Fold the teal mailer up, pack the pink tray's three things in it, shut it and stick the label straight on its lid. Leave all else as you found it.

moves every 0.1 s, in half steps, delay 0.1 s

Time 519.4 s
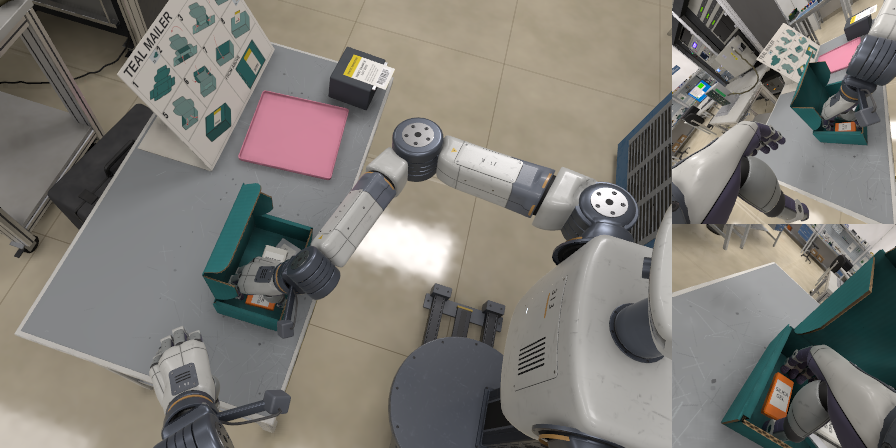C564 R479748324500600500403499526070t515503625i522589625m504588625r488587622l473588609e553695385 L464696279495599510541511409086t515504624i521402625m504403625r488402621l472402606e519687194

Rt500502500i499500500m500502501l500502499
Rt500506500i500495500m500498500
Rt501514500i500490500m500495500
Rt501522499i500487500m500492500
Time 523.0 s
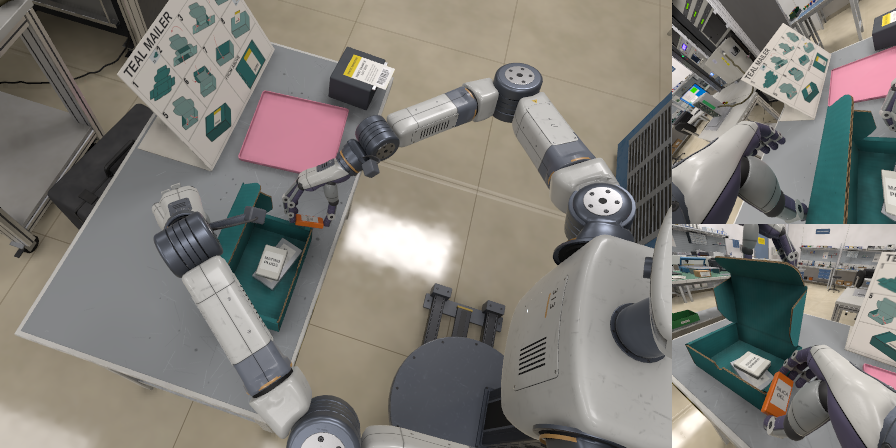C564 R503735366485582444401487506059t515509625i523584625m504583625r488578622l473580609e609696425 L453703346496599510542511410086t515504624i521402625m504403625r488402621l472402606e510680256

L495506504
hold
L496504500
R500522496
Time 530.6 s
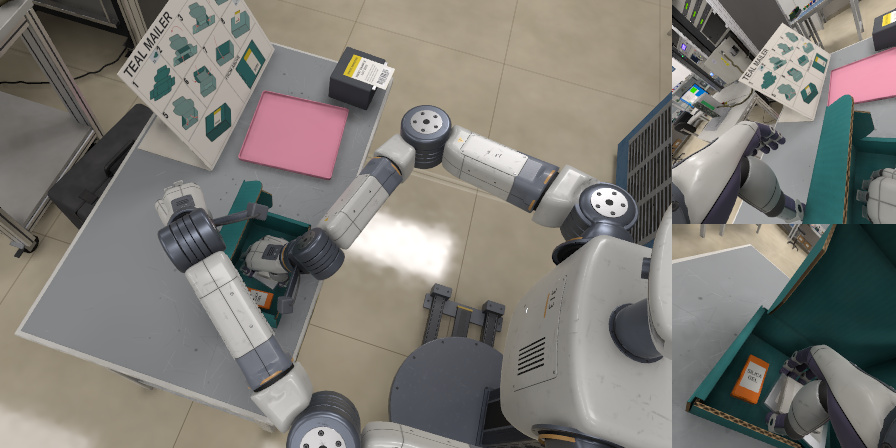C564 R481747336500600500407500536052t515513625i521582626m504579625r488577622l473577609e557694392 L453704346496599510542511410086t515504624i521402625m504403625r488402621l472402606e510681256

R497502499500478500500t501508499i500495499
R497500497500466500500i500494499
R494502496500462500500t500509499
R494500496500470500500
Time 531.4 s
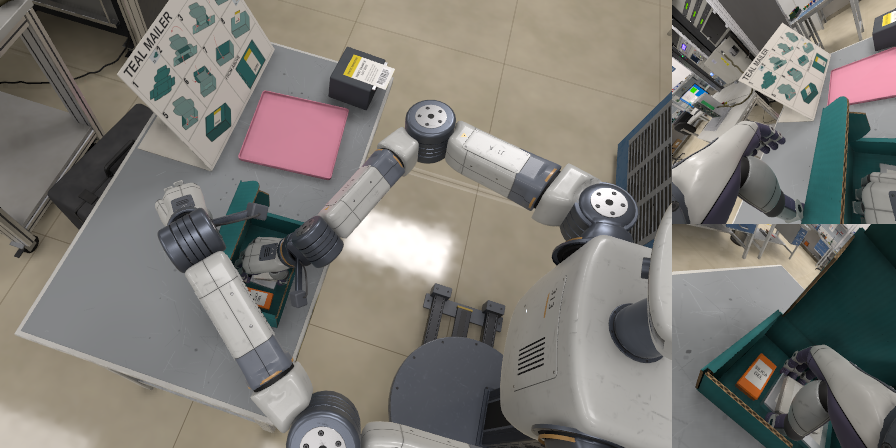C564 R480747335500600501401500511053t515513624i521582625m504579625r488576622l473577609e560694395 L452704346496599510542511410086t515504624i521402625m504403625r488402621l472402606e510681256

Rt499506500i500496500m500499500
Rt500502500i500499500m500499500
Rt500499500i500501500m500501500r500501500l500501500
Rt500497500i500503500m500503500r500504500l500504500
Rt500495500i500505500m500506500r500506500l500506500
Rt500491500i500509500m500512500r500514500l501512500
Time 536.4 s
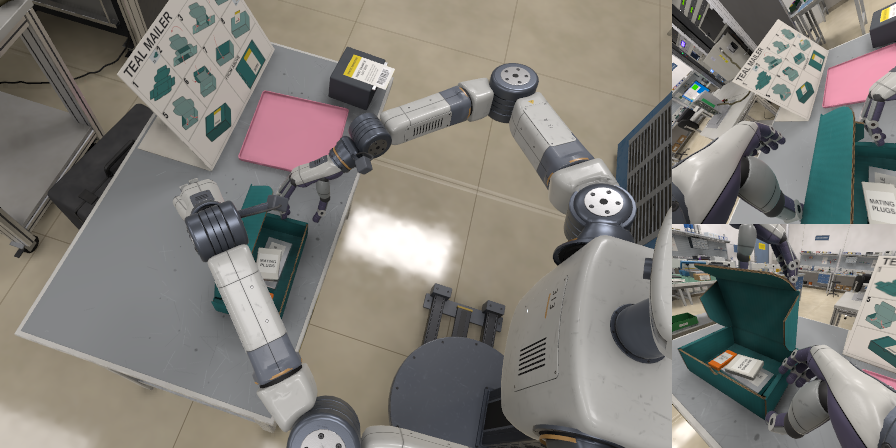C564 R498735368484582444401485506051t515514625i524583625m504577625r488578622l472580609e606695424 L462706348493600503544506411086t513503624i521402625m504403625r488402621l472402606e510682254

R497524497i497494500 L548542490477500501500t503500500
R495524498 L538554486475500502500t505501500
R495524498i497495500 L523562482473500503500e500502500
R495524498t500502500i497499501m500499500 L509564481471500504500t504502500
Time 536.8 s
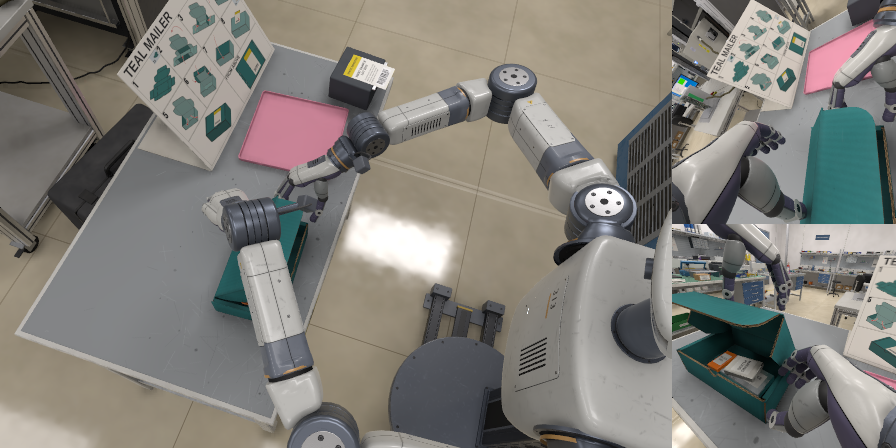C564 R497734368485582444401485505046t515517625i523580625m504577625r488577622l472579609e605695424 L470715345491599486544492411085t514502625i521402625m504403625r488402621l472402606e509683253

R495524498t500507499i498497500m500498499 L498560486473496503500t503502500
Rt501512498i498495500m500496499 L491554493473490498500t503502500
Rt500498500i498498500m500501500 L486544497476482495500t503502500
R501526497i497498501m500502501 L481534502479476492500t502501500
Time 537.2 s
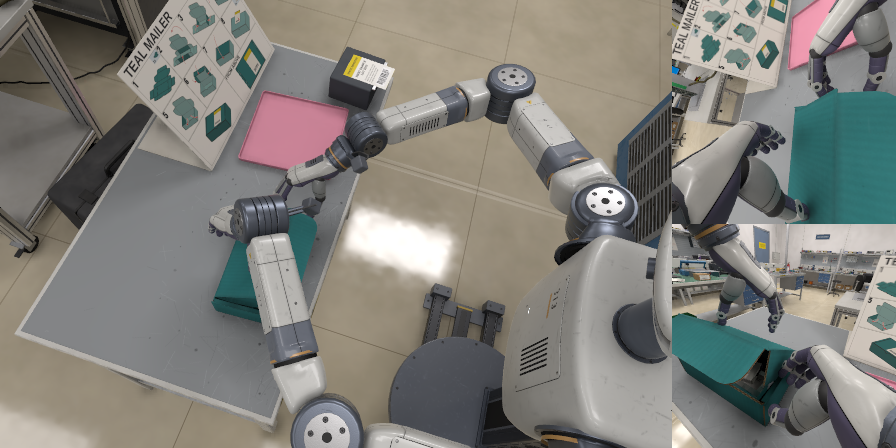C564 R496734368485582444401485505036t516525623i523577625m504574625r488577622l472579609e604695424 L470725342493594468549475417088t516505624i521402625m504403625r488402621l472402606e511683260

L482530503481472491500
Ri497498501 L483528505480470489500t501498500e529482574
Ri497498501e495506498 L484526504482476493500t502496500e532480571
Ri496498501 L486520502485486495500t502495501
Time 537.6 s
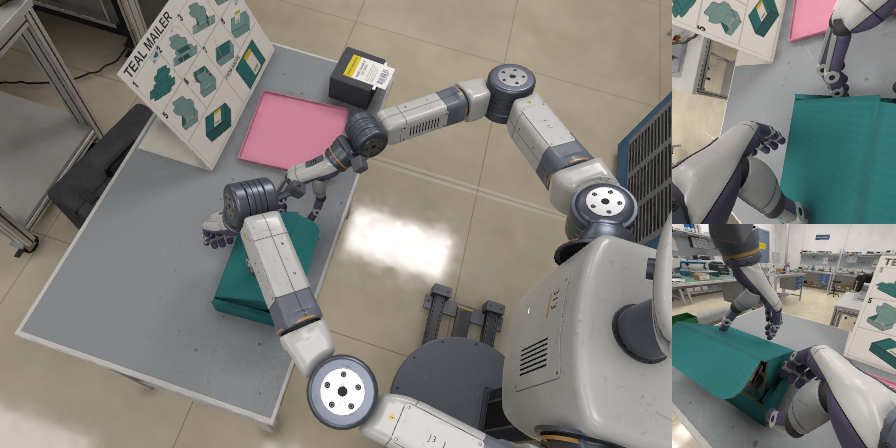C564 R496734368485582444401485505044t515517624i523577625m504577626r488577622l472579609e604696424 L468730341507589455561460432090t515508623i521402625m504403625r488402621l472402606e517680275

L493514499492502497500t502494501
Ri496497500 L499512494498518501500t502494501
Ri496497500 L501508491501522502500
L498508494503514501500t501495501
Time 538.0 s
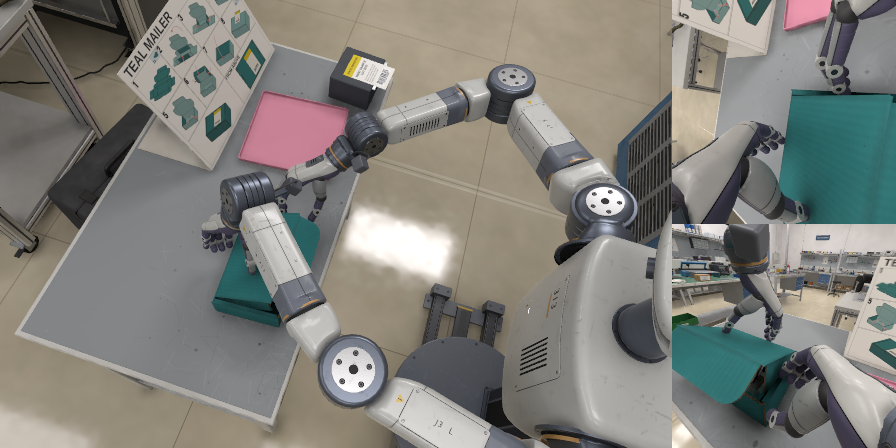C564 R496734367485582444401485505044t515517624i522577626m504577626r488577622l472579609e604696424 L468731340504587451556457429086t516504624i521402625m504403625r488402621l472402606e517680275

hold
L496506502
Ri496497499
Lt500498501
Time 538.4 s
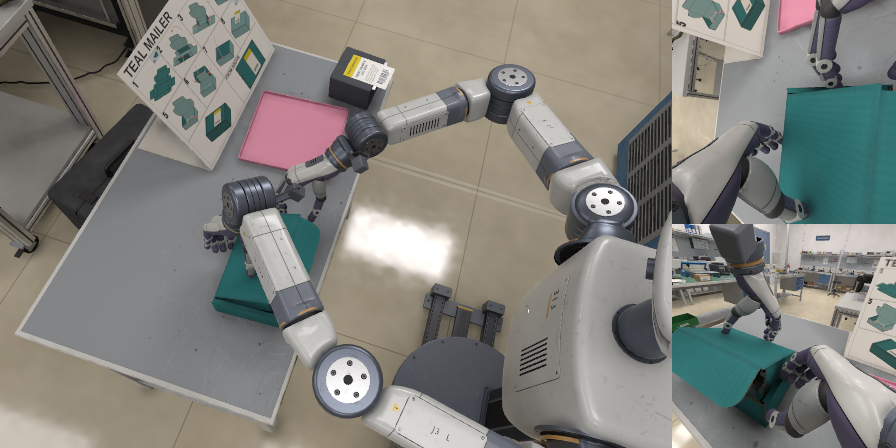C564 R496734367485582444401485505044t515517624i521577626m504577626r488577622l472579609e604696424 L468731340504587451555458428085t516503624i521402625m504403625r488402621l472402606e516680274

R500528500
R501520502i497496500
R501508502
R504496505 Lt500499500
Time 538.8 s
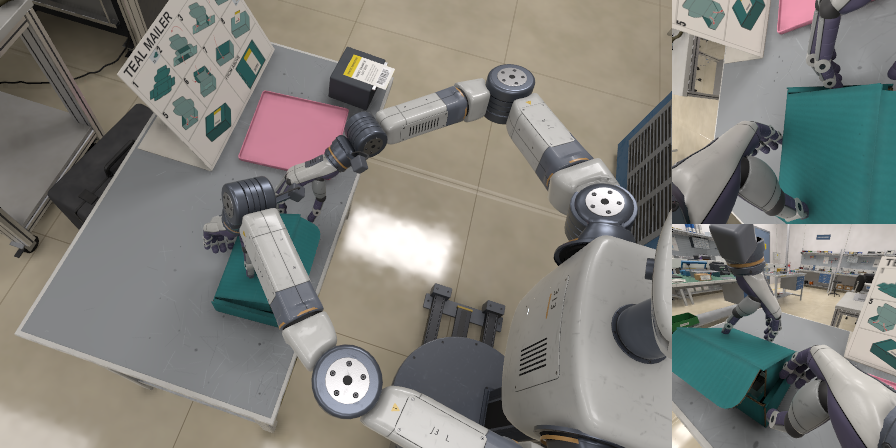C564 R496734367485582444401486505044t515517624i520577625m504577626r488577622l472579609e604696424 L468731340504587451555458428085t515503625i521402625m504403625r488402621l472402606e516680274

R509482507
R518476507502500495500 L498502501501502502500
R531476502506502498500i502501500
R557490491512506497500i503503500
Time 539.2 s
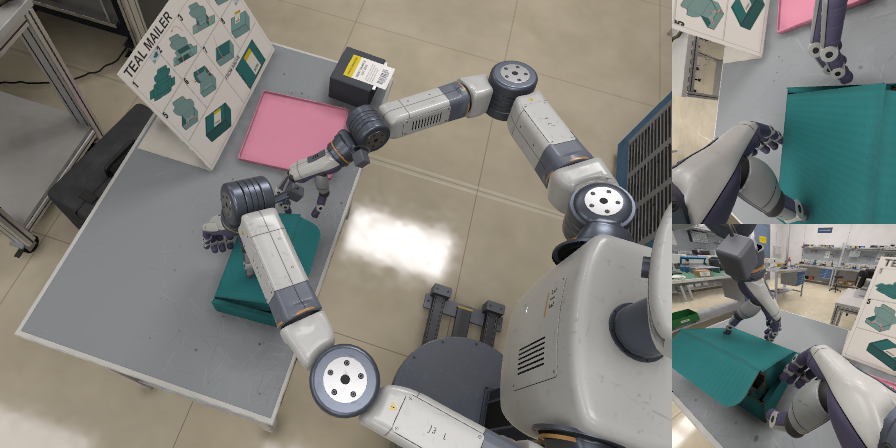C564 R500730369488583446401489505043t515517624i518574625m504577626r488577622l472579609e606693425 L468731340503587451554457428086t515504624i521402625m504403625r488402621l472402606e516680273

R581504481518508497500
R598512474523510497500
R605514471523512499500
R592512470523512497500
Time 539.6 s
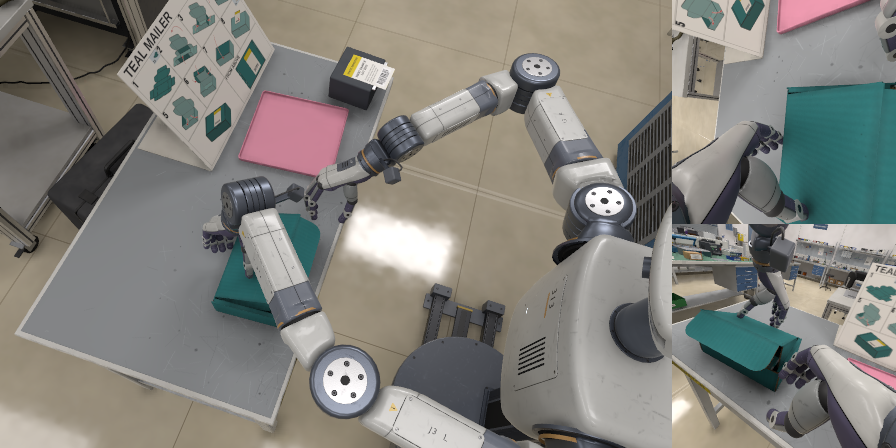C564 R518732365486590459401489510044t515517624i521576625m504577626r488577622l472579609e619690427 L468731340503587451554458428086t515504624i521402625m504403625r488402621l472402606e516680273

R571508468520510496500
R536506452521510493500
R506502432523510492500e405512486 Lt502498500
R483498409528514490500
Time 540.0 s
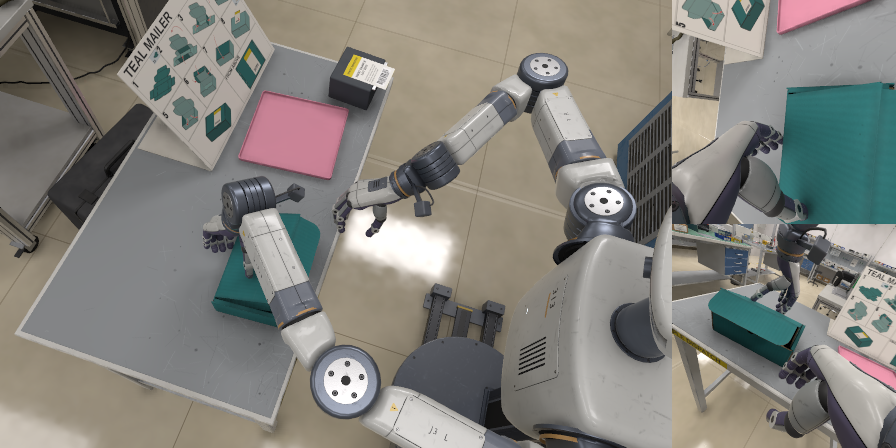C564 R527733356486596474402490517044t515517624i521576625m504577626r488577622l472579609e614691427 L468731340503587451554458428086t514504624i521402625m504403625r488402621l472402606e516680273

R476498397530516489500 L497502499
R470498393530512489500
R467498401527508491500 Lt502497501
R467500418522504495500e372494413
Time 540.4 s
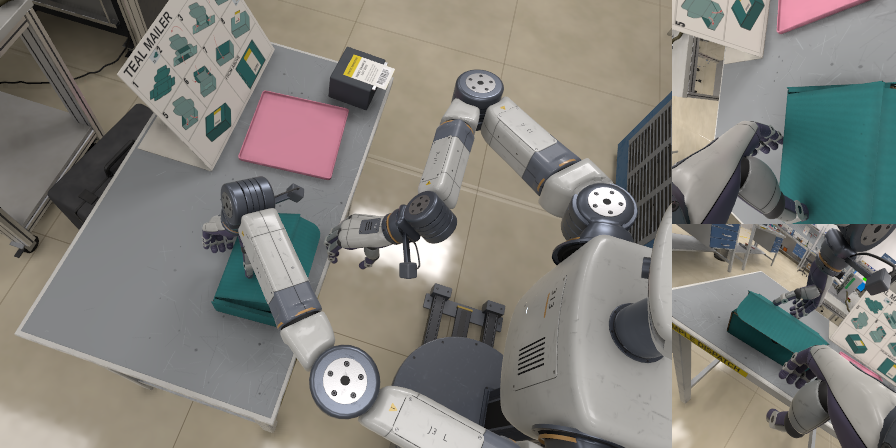C564 R522732337491599494403493523044t515517624i521576625m504577626r488577622l472579609e578694412 L467731340503587451554458428086t515504624i521402625m504403625r488402621l472402606e516680273

R473502437516502497500
R485502465510500498500
hold
hold
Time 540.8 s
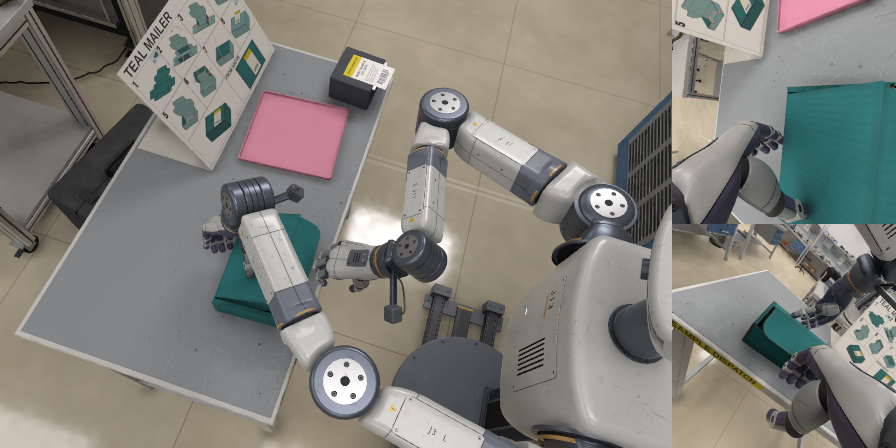C564 R518733328493600502403492524044t515517624i521576625m504577626r488577622l472579609e566693403 L467731340503587451554458428086t515504624i521402625m504403625r488402621l472402606e516681273

hold
hold
hold
R488498503 L502502499503506501500
R476494506 L504502498502510499500
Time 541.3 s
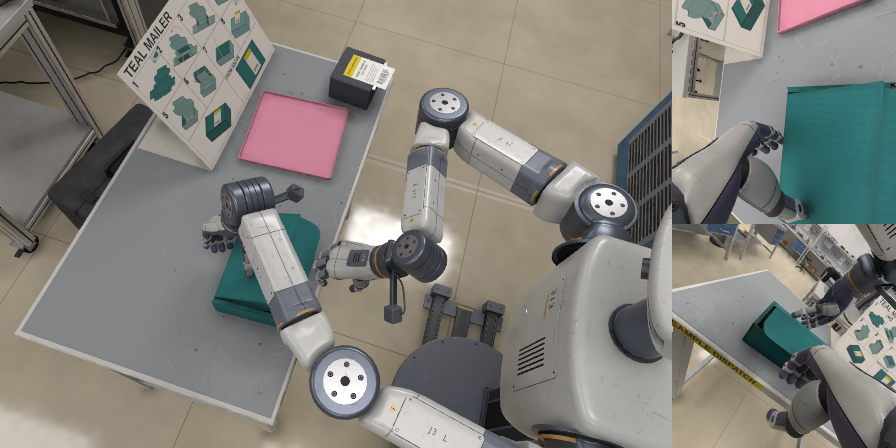C564 R518733329493600502403492523044t515517624i521576625m504577626r488577622l472579609e566693403 L468731340502587451554458427086t515504624i521402625m504403625r488402621l472402606e516681273

R470490506 L500502500497510497500
R472490505 L496500502490508496500
R475496506 L497498503490506496500
R475504508 L497500503491506495500t500498500
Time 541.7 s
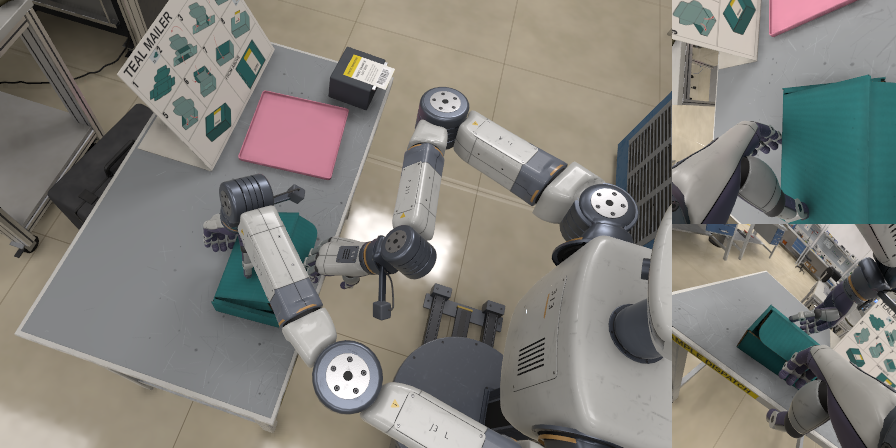C564 R513731330493600502403492523043t515517624i521576625m504574625r488577622l472579609e566692403 L467731340501585447548453426086t515503625i521402625m504403625r488402621l472402606e518680277

R475510506502502504500 L498500501494504496500t501499500
R475510506501500508500m500503500 L498500501497504497500i500502500
R475506506503500518500 L498500501497502499500i500502501
R476504506507500527500m499504500
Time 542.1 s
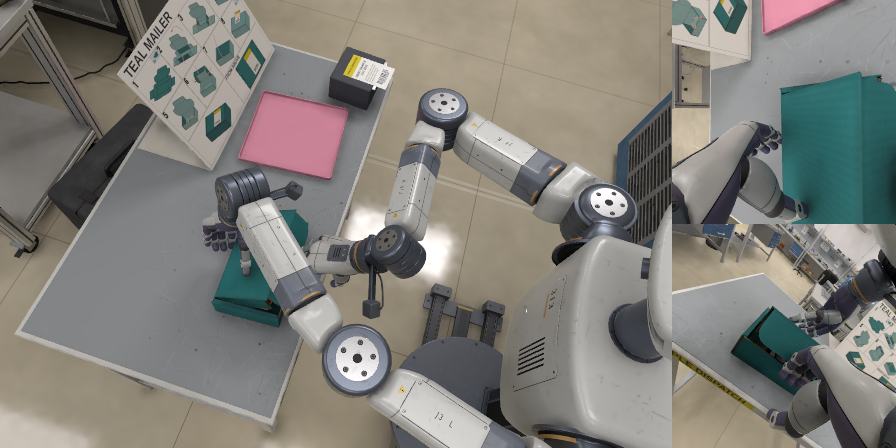C564 R508732331487599503404487524043t515517624i521576625m504574625r488577622l472579609e566694403 L467730340502583444545450426086t515503624i521402625m504403625r488402621l472402606e521679281

R478502505509500535500e504510500
R480500504510500539500m499506501e505512502
R483498505510500539500e505512502
R484498504509500537500m500506501e504518500 Li501503500
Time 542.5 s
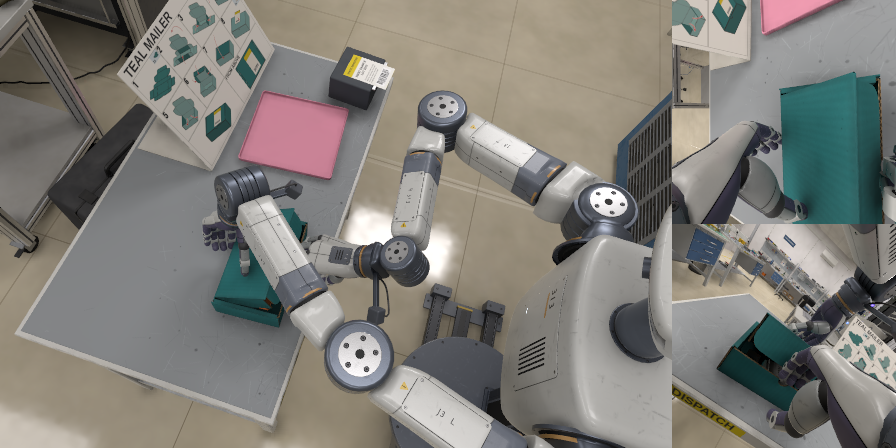C564 R503732332463592510410461522043t515517624i521576625m503574625r488577622l472579609e567696403 L467730340502583444545449427086t514503624i520402626m504403625r488402621l472402606e521679282

R490500502506500524500m500506501e502512499 Lt502500501
R494502501502500510500m500507501 Lt503500501
hold
Rm501507501
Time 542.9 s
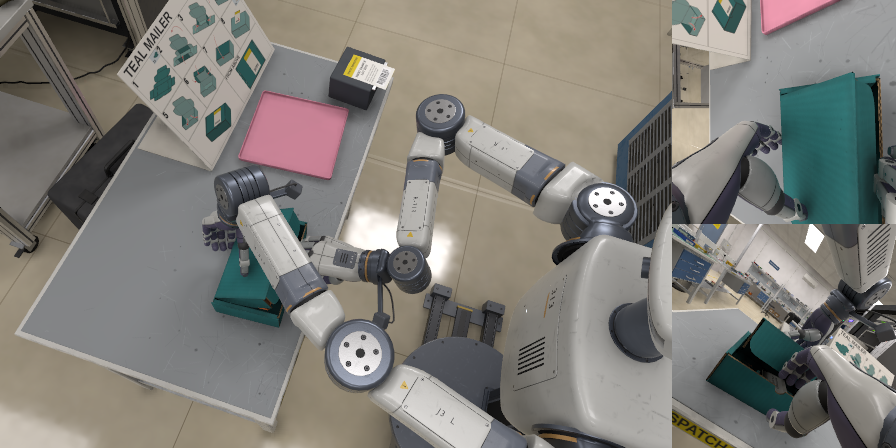C564 R501732333452587512415451521043t515517624i521576625m504575625r488577622l472579609e567698402 L467730340502583444545449427086t513504625i521403625m504403625r488402621l472402606e521679282

Lt504499500
R496500502501498506500t500505500i500495500m500497500r500494500l500495500 L502504499503500501500
R493502503504496520500m500496500 L501506497508496503500t505499500
R491508504507496532500t500505500i500495500m500496500l500495500 L500506496510494504500t505499500
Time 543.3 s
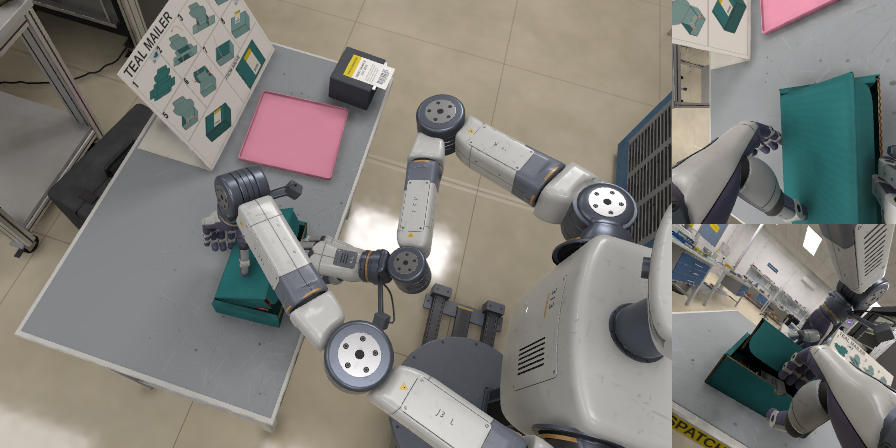C564 R501732333447584512418446519036t515520624i521573625m504571625r488572622l472575609e568699403 L467730340502583445546450426086t514504624i521403625m504403625r488402621l472402606e520679280

R494516502509498535500t500507499i500497499e507528495 L502506495513494505500t505499500
R496522502508500534500t501515497i500493499m500499500e503528492 L502508495513494505500t505499500i501502501
R498520501507500527500t499500500i500501501m500502501e502528490 L504508494514494507500
R498518501505500522500t500496501m500504501e501522493 L505508496512496508500
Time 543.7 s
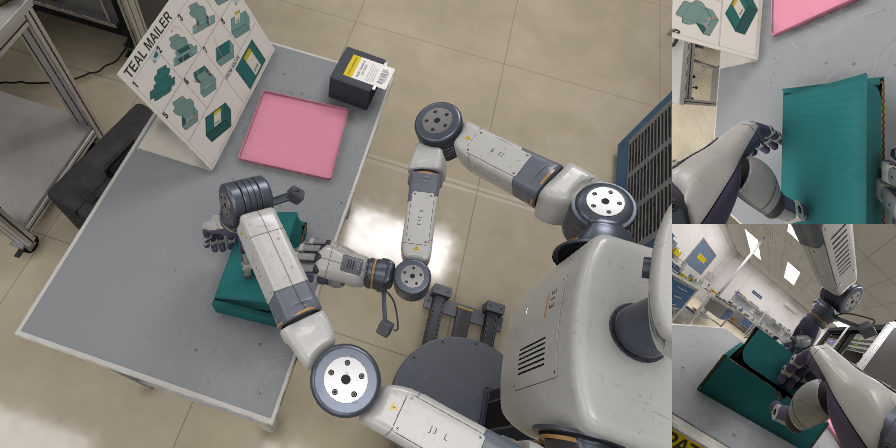C564 R500734333430569516433428515020t515531623i521565624m504566624r488571622l472573609e569704402 L467731339500587452551458425086t515504624i521403626m504403625r488402621l472402606e515681271

R500514500503500516500i500506502 L505508496512496508500
R500514500503500512500i500506501m500505502 L505512496511496506500t505498501
R498514501503502507500i501506500 L504514494513496505500e485506454
R504508500t500499500i501506500 L503520492517494510500t508498501
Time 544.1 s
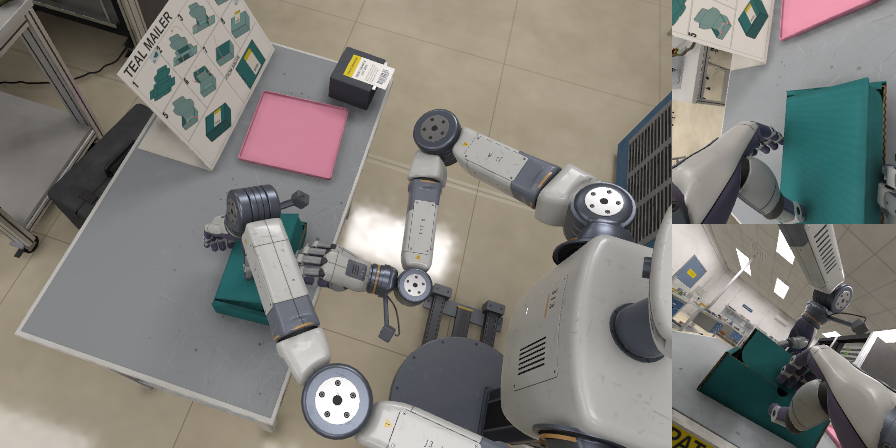C564 R500736333423561517440421513031t515524625i521570625m504571626r488571622l472573609e569707401 L468731340497590457554465424086t511505624i521403626m504403625r488402621l472402606e513681266

R518494497 L504526490523492514500t510498501i500501500
R530482505501504502500 L504528490531490517500t513496502
R534478523504508509500i500501500m500499499e512496512 L504524490533494516500t516491503i499499499
R533484547509514516500i499498500m500498499 L500516489534502514500t517484504
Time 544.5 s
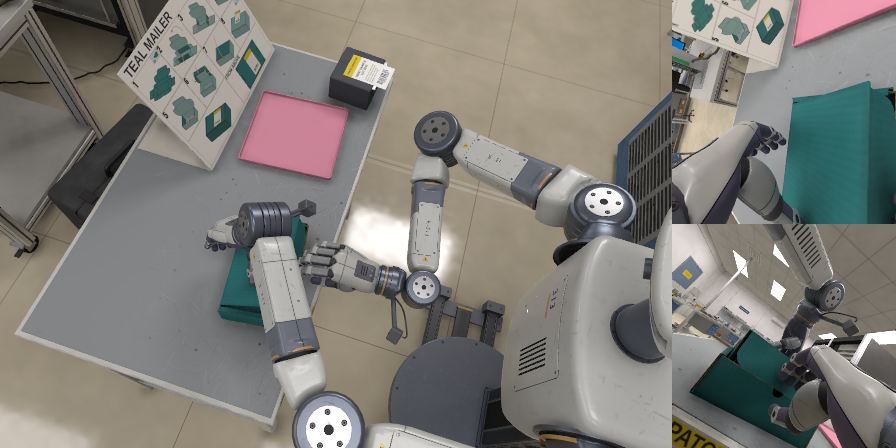C564 R506733334421558520443419514035t515523624i522574625m504572626r488571622l472573609e571708402 L469730339491595470561482423096t508517620i521404626m504403625r488402621l472402606e510683255

R531490574512518523500i499497500e549518534 L495506489534512509500t518479505i500498500
R533494593513520525500e582540545 L496498484535520507500t519477505
R534496605514520527500i500498500e604544551 L500494485535528505500t518475504
R534498611513520525500e601524548 L509496490529532503500t515476503
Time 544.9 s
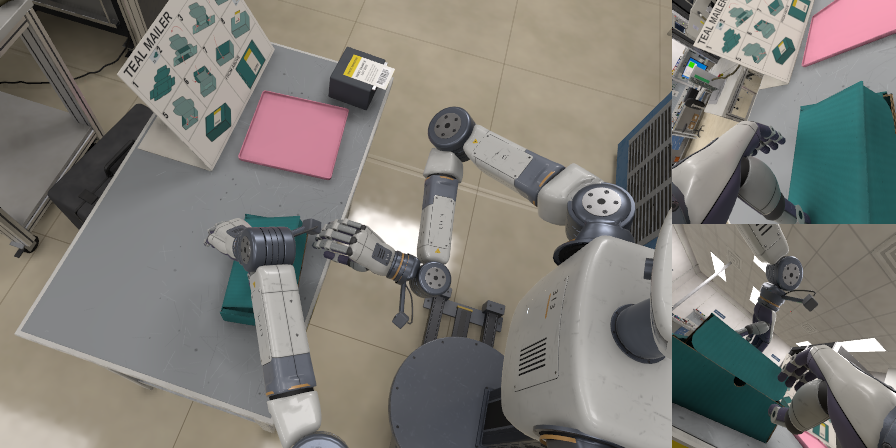C564 R513730351417543535459410513032t515523624i521571625m504571625r488571622l472573609e585713410 L469726337486598489550498414090t517508624i521402626m504403625r488402621l472402606e508685242

R535500613513520525500e599512543 L520500496519534499500t511479501
R537500613512518523500 L529504501510536493500t508486500
R541502613510516519500 L534504503505538491500t504494500
R545502611509512516500 L536498502503540492500t501500500
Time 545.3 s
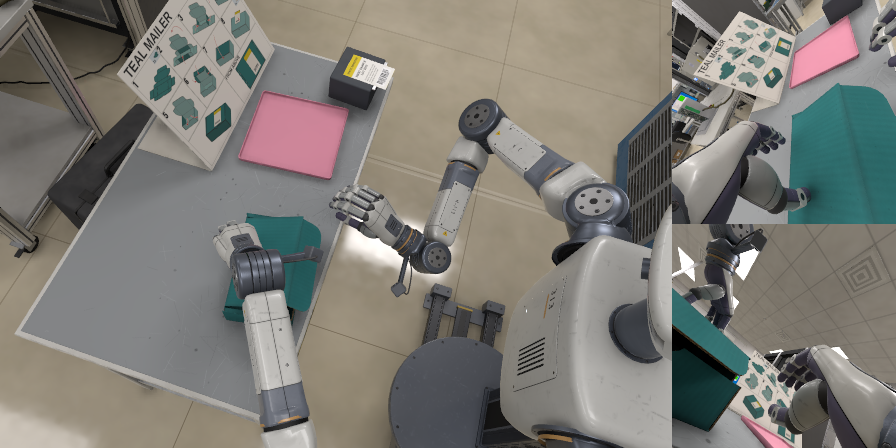C564 R520729374416526548475404509032t515523624i521570625m504571625r488571622l472573609e603713419 L474726337489599500528503404071t525489625i521402626m504403625r488402621l472402606e508688236

R546502609507510512500e579458534 L535496500501540493500t499505501
R548502608507510510500e575454529 L535496500499538492500t497508500
R547502606505508511500e573456523 L539500499498538490500t495510500
R548504608504508509500e571458518 L542502497498538490500t494510499
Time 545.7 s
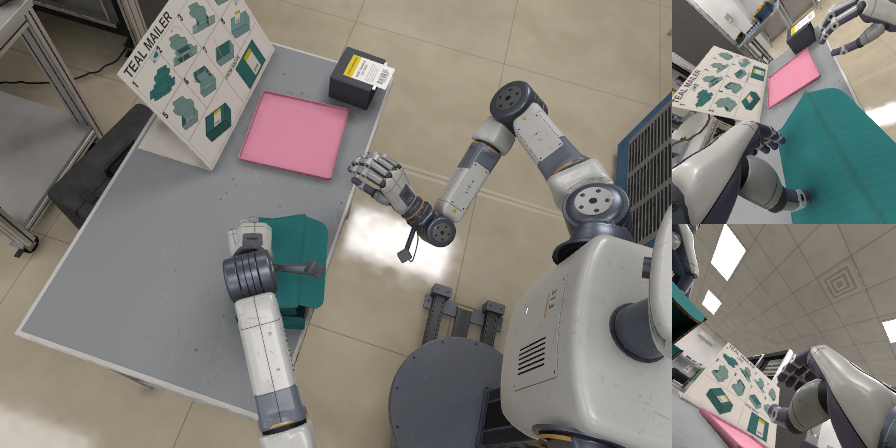C564 R530729396418517554483402506032t515523624i521570625m504571625r488571622l472573609e619704424 L481725337495600501501501400077t521495625i521402626m504403625r488402621l472402606e508689237

R549504610504508509500 L546504496499538492500t495509499
R548502608503506507500 L542512497499532494500t496507499
R548504608502504504500 L530528498498522494500t497503500
R548506608501504502500 L514540498498512496500i501502500
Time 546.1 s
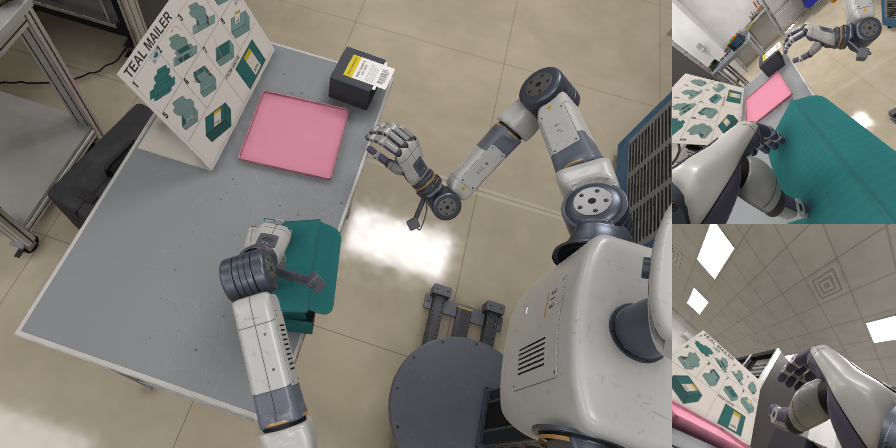C564 R540730418419512557488401505032t515523624i521570625m504571625r488571622l472573609e633696426 L489727337500600502479502402087t516504625i520401625m504403625r488402621l472402606e508693238

R549506610 L504544498t499499500
R549506610501502502500 L502542499
R548506608 L500534500
R546508609501502502500 L499530498
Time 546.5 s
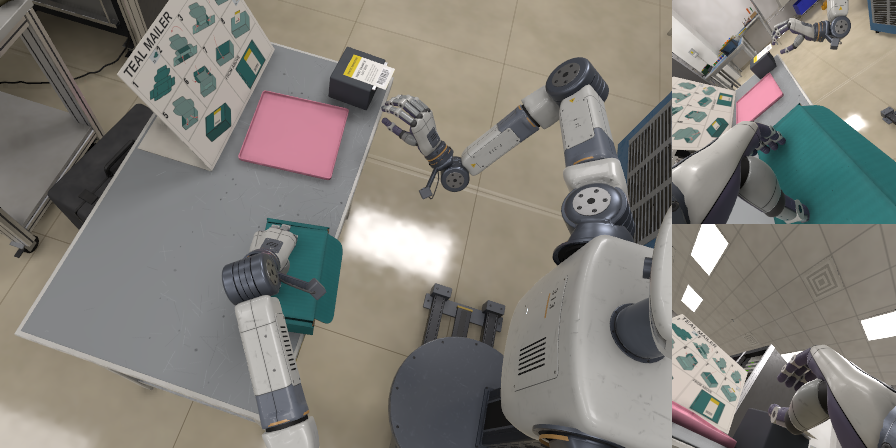C564 R550731440419511558490401504032t515523624i521570625m504571625r488571622l472573609e642689426 L490732337500600502477502403087t515506624i521403625m503404625r488402621l472402606e509696238

R544510609 L497516497m501498501e499500498
R540508600 L497502497t501497500e498488494
R532506580500502500500 L497488497t500497500e497488499
R523502553 L497480499
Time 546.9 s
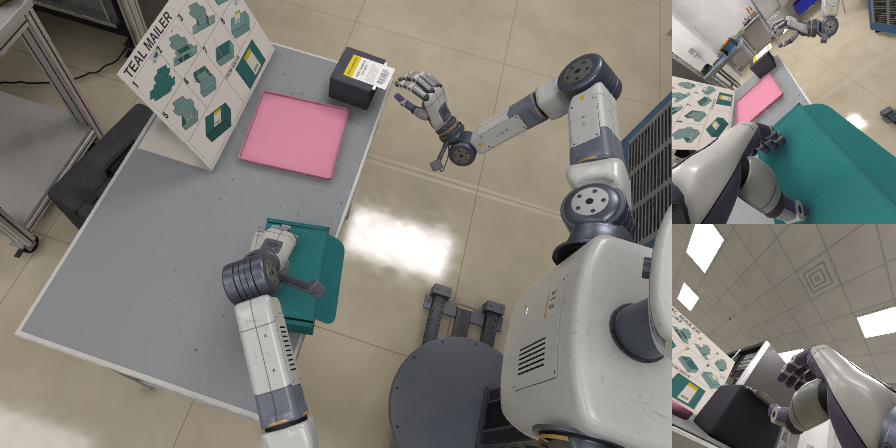C564 R558732459419510558490401504032t515523624i521570625m504571625r488571622l472573609e646687426 L490731337500600501477501403086t515503624i521403625m504402625r488402621l472402606e509694237

R513500525 Lt500500501
Lt500501500i500499500m500501500
hold
hold
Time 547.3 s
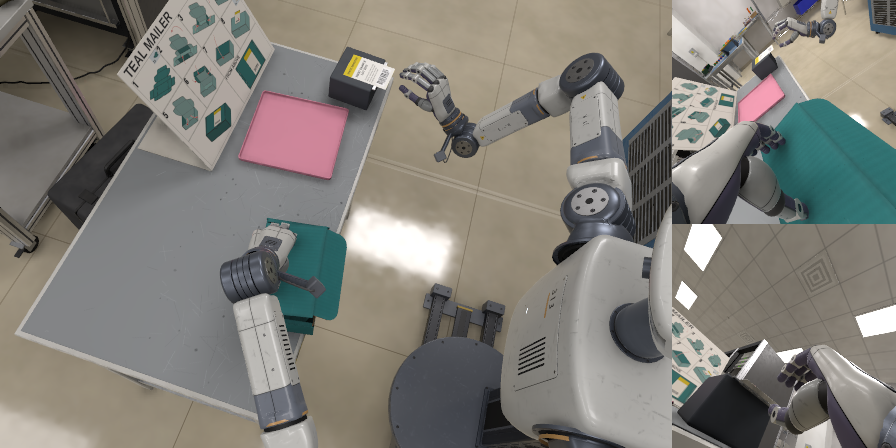C564 R559732463420510559491401504032t515523624i521570625m504571625r488571622l472573609e646686426 L490729337500600501477502403086t515503624i521403625m504402626r488402621l472402606e509693238

hold
hold
R498502501
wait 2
R500502500
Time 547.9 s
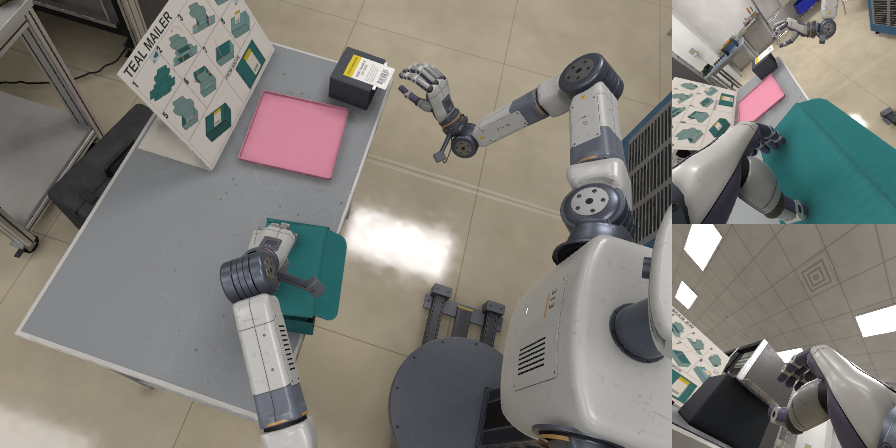C564 R559732463420510559491401504032t515523624i521570625m504571625r488571622l472573609e646687426 L490729337500600501477501403086t515504624i521403625m504403626r488402621l472402606e509693238

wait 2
R491500480 L506500499496490502500
R480498454 L511500500494480502500
R465496423 L513500499493474503500
R458494405499498498500 L510502498494474502500
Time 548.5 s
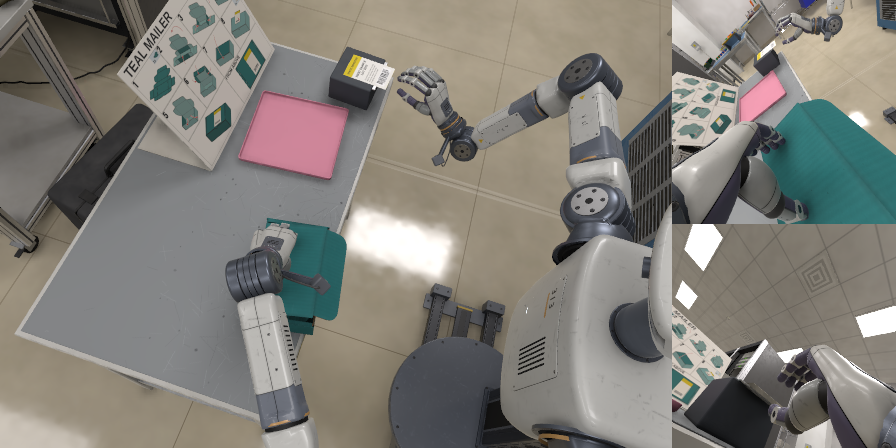C564 R557732457420510559491401504032t515523624i521570625m504571625r488571622l472573609e645687426 L491729336500600499486499401086t515504624i521403625m504403626r488402621l472402606e508692236

R453494394 L508506499500482500500
R452494392 L506512498506492499500
R449494391e458528505 L497512499506500499500
R450496393499498498500e450528504 L488506503
